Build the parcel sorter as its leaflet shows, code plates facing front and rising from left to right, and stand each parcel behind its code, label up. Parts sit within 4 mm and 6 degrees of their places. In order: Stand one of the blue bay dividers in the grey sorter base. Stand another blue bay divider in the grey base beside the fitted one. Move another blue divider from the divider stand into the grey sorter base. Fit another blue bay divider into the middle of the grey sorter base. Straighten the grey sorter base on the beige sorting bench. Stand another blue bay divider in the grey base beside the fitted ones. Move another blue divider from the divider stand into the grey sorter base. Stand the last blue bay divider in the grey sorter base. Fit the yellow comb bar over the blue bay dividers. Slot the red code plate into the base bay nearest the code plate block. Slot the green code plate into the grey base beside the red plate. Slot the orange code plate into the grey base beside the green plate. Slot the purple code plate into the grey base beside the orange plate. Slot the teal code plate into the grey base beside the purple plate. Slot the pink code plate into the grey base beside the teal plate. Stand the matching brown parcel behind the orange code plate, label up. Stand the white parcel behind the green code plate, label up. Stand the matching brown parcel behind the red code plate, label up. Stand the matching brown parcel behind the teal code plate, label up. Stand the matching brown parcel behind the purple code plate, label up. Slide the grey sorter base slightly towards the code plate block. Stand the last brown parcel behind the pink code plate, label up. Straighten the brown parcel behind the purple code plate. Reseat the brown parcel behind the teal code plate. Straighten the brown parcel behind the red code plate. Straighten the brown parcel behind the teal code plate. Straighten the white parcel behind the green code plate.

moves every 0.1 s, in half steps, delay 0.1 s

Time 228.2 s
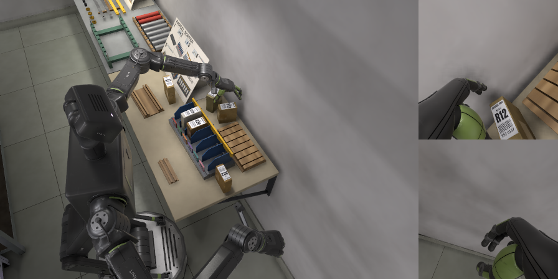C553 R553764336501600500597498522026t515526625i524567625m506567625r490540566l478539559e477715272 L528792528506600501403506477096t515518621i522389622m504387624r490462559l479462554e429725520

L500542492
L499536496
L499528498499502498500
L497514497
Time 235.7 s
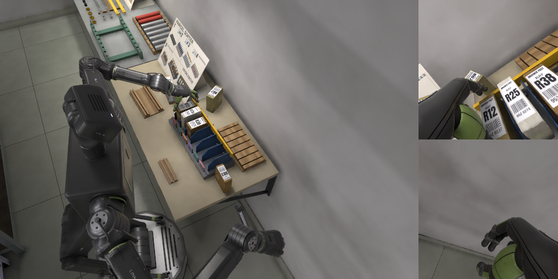C553 R553764336501600500597498522026t515526625i524567625m506567625r490540566l478539559e478715272 L476788520511599500415509448096t512515622i522391623m504390625r490462559l479462554e374731514

L522472518495462497500
L517486514497472497500
L506494507
hold
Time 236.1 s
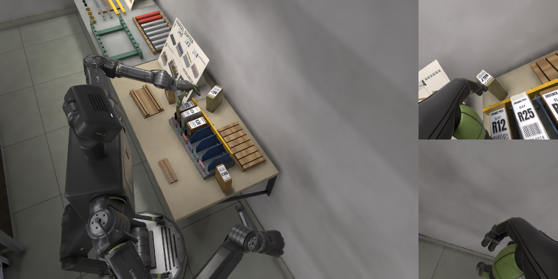C553 R553765336501600500597499522026t515526625i524567625m506567625r490540566l478539559e478715272 L479785523512599500425509434096t512515622i522391623m504390625r490462559l479462554e379731517

hold
hold
hold
L499500496
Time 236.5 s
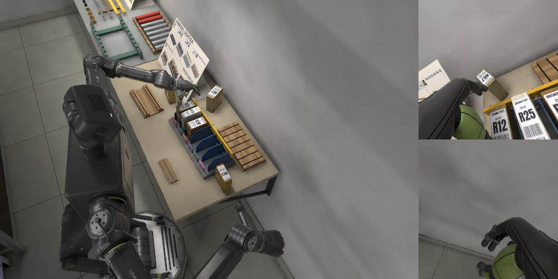C553 R553764336501600500597498522026t515526625i524567625m506567625r490540566l478539559e478715272 L479785523512599500425509435096t512515622i522391623m504390625r490462559l479462554e379731517

hold
hold
hold
L514498512496474499500t503485503i502514502m502515500r500497507l499499506
L529498527493448496500
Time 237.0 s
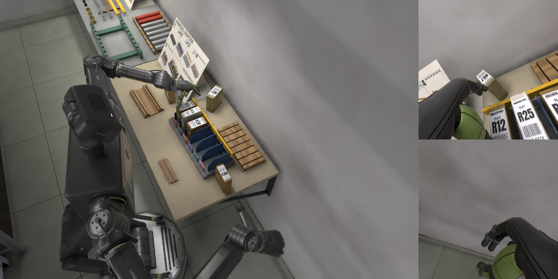C553 R553764336501600500597498522026t515526625i524567625m506567625r490540566l478539559e478715272 L479786523512599499427509433096t512515622i522392623m505391625r490462559l479462554e382730518

L539498532494440495500t503485502i501515501m501512500
L537498533494440495500t501491500i500505500m500511500
L536496531494440493500t500495500i500506500m500506500r500500501
L534494529496440493500i500504500m500505500
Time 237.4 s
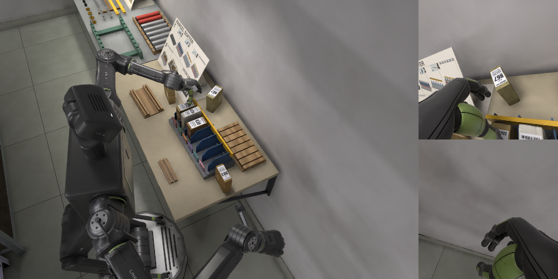C553 R554764336501600500597499522026t515526625i524567625m506567625r490540566l478539559e478715272 L489786531516599500469505405070t515495626i523409625m506411625r490459566l478461560e399725522

L534496529498440492500t500498498m500502500e590472502
L536498529498438492500t500501500i500504500m500504500r500500499l501500499e591470498
L536496531500438492500t500498500i500501500m500501500r499500500l501500500
L534496529500440492500
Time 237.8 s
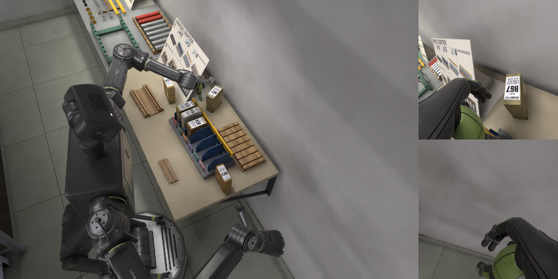C553 R553765336501600500597499522026t515526625i524567625m506567625r490540566l478539559e478715272 L497785538520598507516503401067t515495625i523414625m506414625r490460566l479461559e419719522

L535496527502442491500
L536498529502440491500i500499500
L536498529502440491500e591500470
L534498529504442493500r501500500e587500463
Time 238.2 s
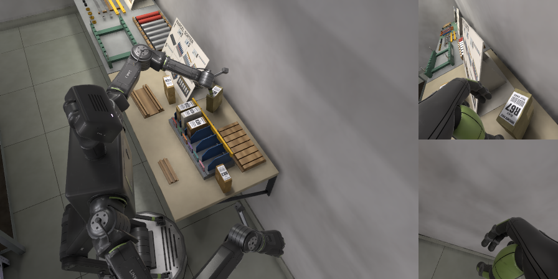C553 R553764336502600500597498522026t515526625i524567625m506567625r490540566l478539559e477715272 L506785545521597516559501419065t515493624i524413625m506413625r490460566l479461560e438719517

L533496528506446492500
L528498523505452494500
L517508514503468495500
L504522507501486498500
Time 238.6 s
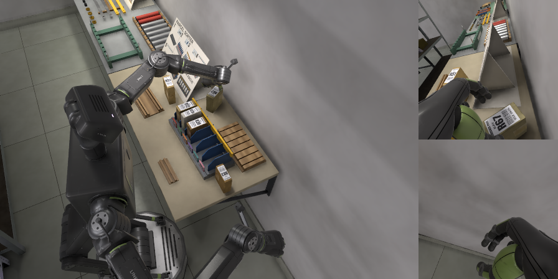C553 R553764336501600500597498522026t515526625i524567625m506567625r490540566l478539559e477715272 L512786550517595525582500442066t515493624i524413625m506413625r490460566l479461560e453722509

L499516504
hold
hold
hold
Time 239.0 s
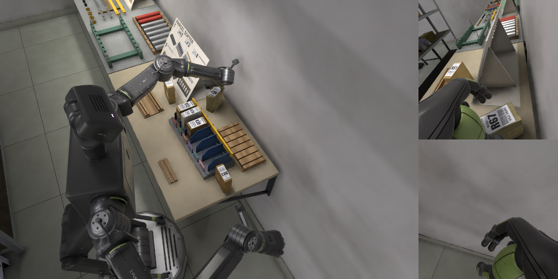C553 R553764336501600500597498522026t515526625i524567625m506567625r490540566l478539559e477716272 L512789550517595525584500445066t515493624i524413625m506413625r491460566l479461560e454724508

hold
hold
L496496501
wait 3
L498514501500498500500
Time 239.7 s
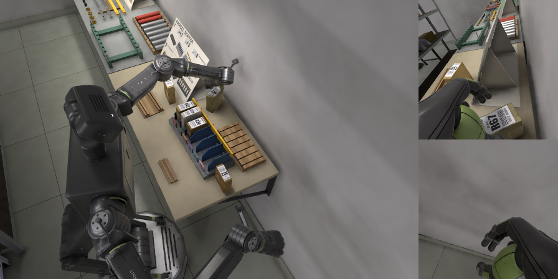C553 R553764336501600500597498522026t515526625i524567625m506567625r490540566l478539559e477716272 L512789551517595525584500445066t515493624i524413625m506413625r491460566l479461560e454723508

L499532502498496499500
L499542502
L497542503500498500500
L498536501
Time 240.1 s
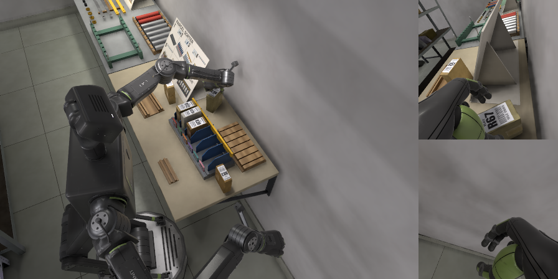C553 R553764336501600500597498522026t515526625i524567625m506567625r490540566l478539559e477716272 L512796551517595525585499447066t515493624i524413625m506413625r491460566l479461560e456728506

L498528499
L497514497
hold
hold
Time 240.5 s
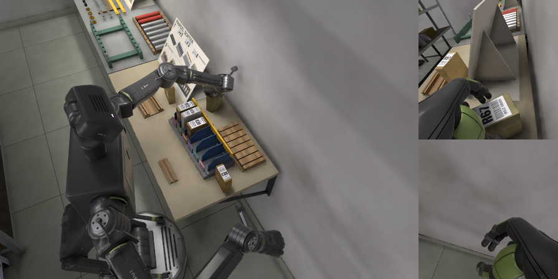C553 R553764336501600500597498522026t515526625i524567625m506567625r490540566l478539559e477716272 L512802551517595525585499447066t515493624i524413625m506413625r491460566l479461560e457731505

hold
Lt500495500i500505500m500505500
hold
Li500505500m500505500
Lt500496500i500505500m500505500
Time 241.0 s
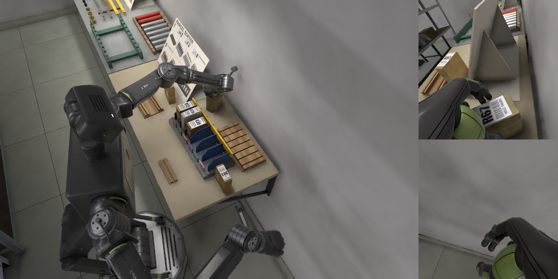C553 R553764336501600500597498522026t515526625i524567625m506567625r490540566l478539559e477716272 L512802551517595525585499447056t515489624i524418625m506418625r491460566l479461560e457731505

Lt500496500i500505500m500505500
Lt500496500i500505500m500505500
Lt500496500i500505500m500505500
Lt500496500i500505500m500505500
